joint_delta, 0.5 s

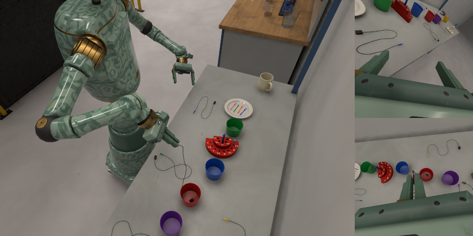R joints -39 67 50 124 -142 80 5, 391 -510 347, 65 -11 -75, -17 -98 0, 6. L joints 19 41 -47 91 126 -51 129, 393 101 118, 16 -90 -40, -89 -30 34, 110. Torso joints 494. Base. Camera 450 -994 1033, -6 66 -75, 100 7 -2

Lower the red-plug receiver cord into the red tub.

R500500500500500500500495
